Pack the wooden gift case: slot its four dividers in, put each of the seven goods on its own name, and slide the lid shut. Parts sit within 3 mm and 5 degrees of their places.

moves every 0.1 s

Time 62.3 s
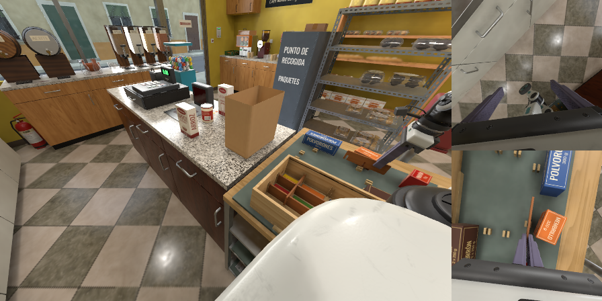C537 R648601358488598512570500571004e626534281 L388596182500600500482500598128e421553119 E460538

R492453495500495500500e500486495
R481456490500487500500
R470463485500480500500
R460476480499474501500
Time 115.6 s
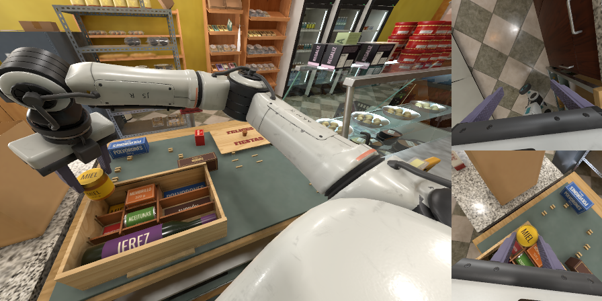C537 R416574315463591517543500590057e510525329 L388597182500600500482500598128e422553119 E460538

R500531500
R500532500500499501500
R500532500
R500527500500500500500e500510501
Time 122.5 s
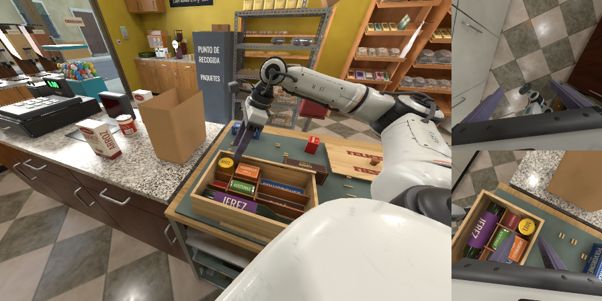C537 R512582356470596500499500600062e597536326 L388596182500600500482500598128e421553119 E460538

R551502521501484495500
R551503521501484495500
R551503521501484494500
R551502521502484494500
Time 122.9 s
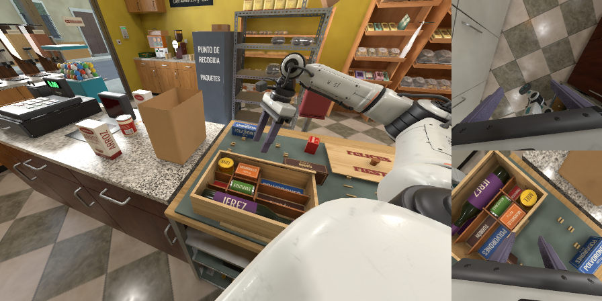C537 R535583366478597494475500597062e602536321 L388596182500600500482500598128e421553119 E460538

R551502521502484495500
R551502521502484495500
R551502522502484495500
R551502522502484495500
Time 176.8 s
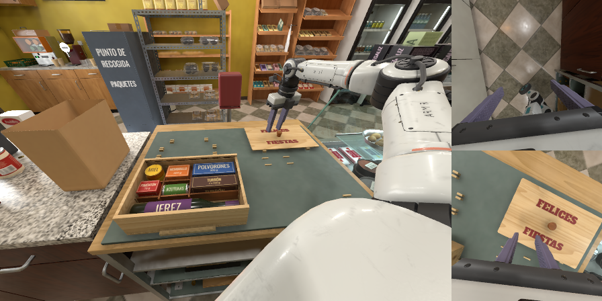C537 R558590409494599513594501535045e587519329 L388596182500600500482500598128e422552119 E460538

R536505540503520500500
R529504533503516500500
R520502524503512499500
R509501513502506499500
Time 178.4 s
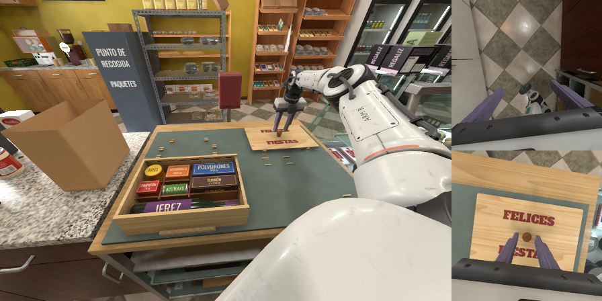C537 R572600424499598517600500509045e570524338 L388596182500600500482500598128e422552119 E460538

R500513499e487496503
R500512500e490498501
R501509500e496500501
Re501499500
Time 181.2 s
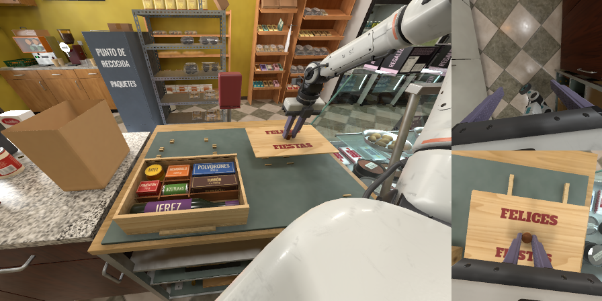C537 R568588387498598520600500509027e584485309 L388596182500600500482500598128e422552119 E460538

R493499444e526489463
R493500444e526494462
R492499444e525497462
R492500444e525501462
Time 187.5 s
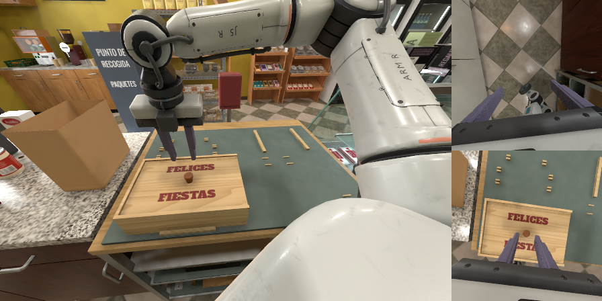C537 R471567330498598519600501508042e547494328 L388596182500600500482500598128e422552119 E460538

hold
hold
hold
hold
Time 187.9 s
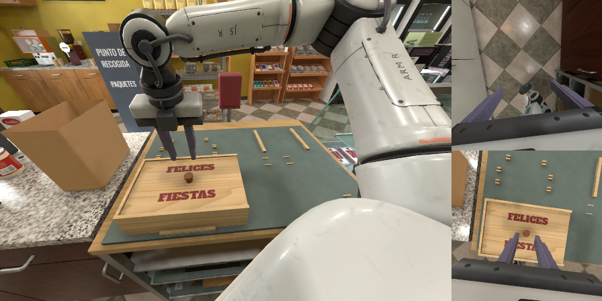C537 R471567330498598519600501508042e547494328 L388596182500600500482500598128e422552119 E460538

hold
hold
hold
hold
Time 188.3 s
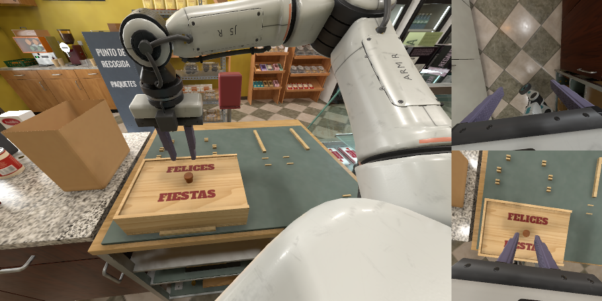C537 R471567330498598519600501508042e547494328 L388596182500600500482500598128e422552119 E460538

done
